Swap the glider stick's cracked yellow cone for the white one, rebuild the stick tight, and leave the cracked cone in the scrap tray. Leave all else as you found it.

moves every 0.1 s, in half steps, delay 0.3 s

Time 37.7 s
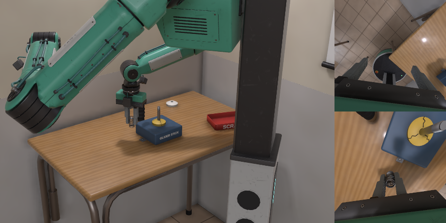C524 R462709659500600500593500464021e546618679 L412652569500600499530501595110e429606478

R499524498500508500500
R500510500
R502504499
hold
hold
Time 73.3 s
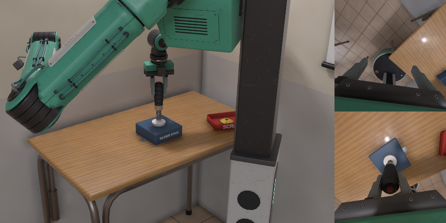C524 R491678674500600500598500521036e565576707 L412652569500600499530501595110e429606478

R502502499500614500500
R502502499500614500500e525536474
R502502499500614500500
R502502499500614500500
R502502499500614500500
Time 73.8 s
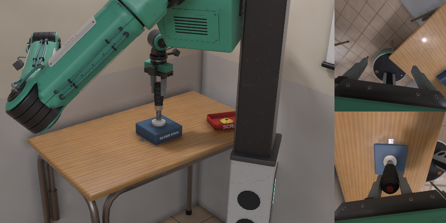C524 R491678674500600500564500423036e570583702 L412652569500600499530501595110e429606478

R501502497500616500500
R501502497500614500500e528558445
R503502496500614500500
R503502496500614500500
R500502496500614500500
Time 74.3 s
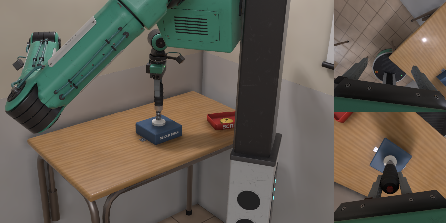C524 R491678675500600500475500403036e576591695 L412652569500600499530501595110e429606478

R500502496500612500500
R500502496501612502500
R500502496501616502500
R499502494498614501500
R497500495499614503500
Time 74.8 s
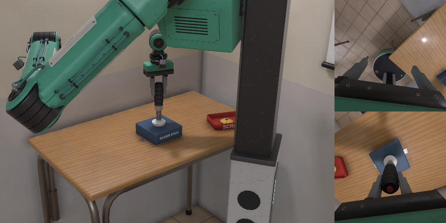C524 R491678675501600500402501482036e583611672 L412652569500600499530501595110e429606478

R497500495499614503500
R497500495499614503500e468556395
R495500496499604503500
R495500496499588503500
R495500496500554504500
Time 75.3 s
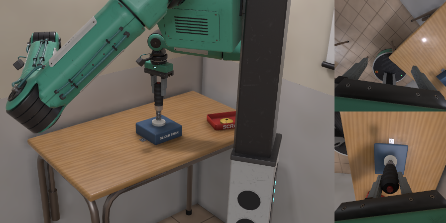C524 R492678675501600500428501569036e580624651 L412652569500600499530501595110e429606478

R494500497500520504500
hold
hold
R494502497499500503514
hold
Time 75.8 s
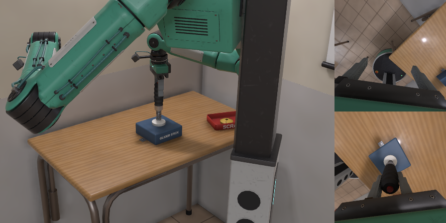C524 R492678675501600500472501596036e574632634 L412652569500600499530501595110e429606478

hold
hold
R506496499501480502500e514490522
R504496500501446502500
R503496501500416500500e532464583
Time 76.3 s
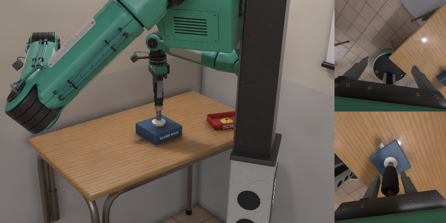C524 R491679674501600499471501596050e573632633 L412653569500600499530501595110e429606478

R500498500500398500500
R502498499500390500500
R503498496500388500500e519444605
R503496496500388500500
R504496498500388500500
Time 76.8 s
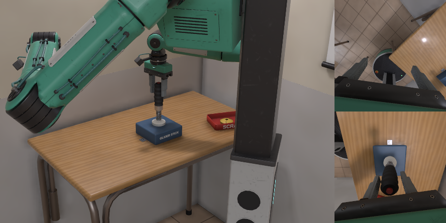C524 R491678675501600500419501559050e580625648 L412652569500600499530501595110e429605478

R502496499500388500500
R501496497500386500500
R501498497500390500500
R502498499500388500500
R502498499500388500500
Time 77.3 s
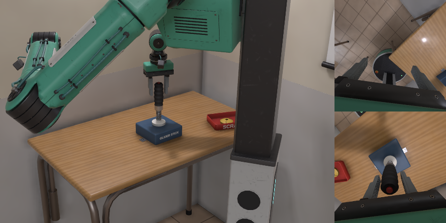C524 R491678674501600501413501450050e582606679 L412652569500600499530501595110e429606478

R503498496500388500500
R501498497500388500500
R502496499499388498500
R502496499499390498500
R501498497500386500500
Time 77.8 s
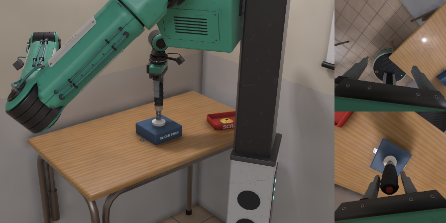C524 R491678674500600501489501401050e577593693 L412652569500600499530501595110e429606478

R503498496498388501500
R503498496500390500500
R502498499500388500500
R501498497500386500500
R502496499500392500500
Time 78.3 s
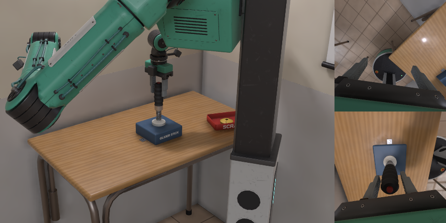C524 R491678674500600500586500448050e568580704 L412652569500600499530501595110e429606478

R501496497500404500500
R501498497500430500500
R501498497500468500500
R503498496500492500500
hold
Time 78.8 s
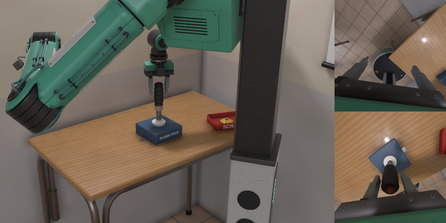C524 R491678675500600500594500534050e564575708 L412652569500600499530501595110e429606478

hold
R502498499500500500460
R502498499500500500460
R501498497500500500460
R501498497500500500490
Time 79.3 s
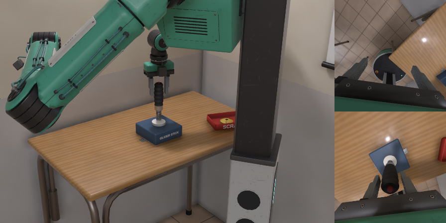C524 R491678674500600500593500538050e564575708 L412652569500600499530501595110e429606478

R501498497501520502490
R501498497500554500490
R501498497500584500500
R501498497500602500500e517524485
R501498497500608500500
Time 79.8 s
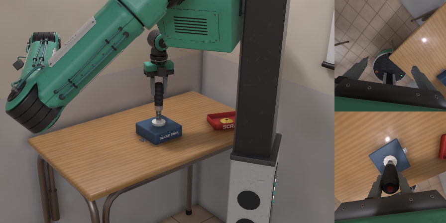C524 R491678674500600500596500528036e564575708 L412652569500600499530501595110e429606478

R501498497500612500500
R501498497500612500500
R501498497500612500500
R501498497500614500500e525538469
R501498497500614500500
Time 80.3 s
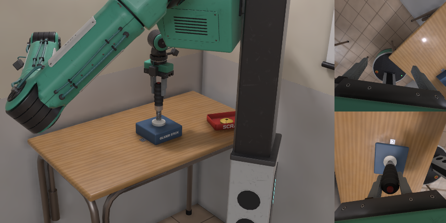C524 R491678675500600500578500437036e569580704 L412652569500600499530501595110e429606478

R501498497500612500500
R501498497500610500500
R500498496501610502500e529556447
R500498496501612502500
R500498496500612500500
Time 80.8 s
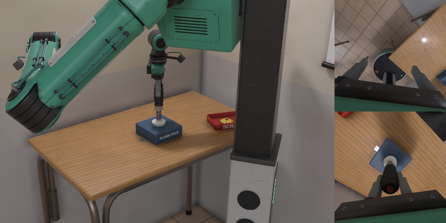C524 R491678675500600500475500403036e576592694 L412652569500600499530501595110e429606478

R500498496500612500500
R500498496500614500500
R498498496501612502500
R497498495499612503500
R497498495499612503500
